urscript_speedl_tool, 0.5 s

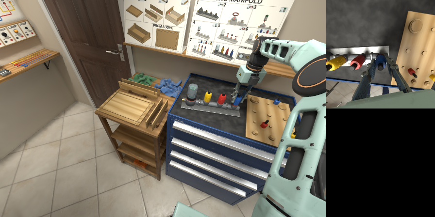R 399 513 563, 0 100 1, 100 0 -1, 33. Base. Camera 608, 0 72 69, 100 0 0

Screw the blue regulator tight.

speedl(in_tool([0.004, -0.002, -0.001, 0.00, 0.01, 0.02]), a=5)
rq_move(167)
set_base([0.000, 0.000, 0.000])
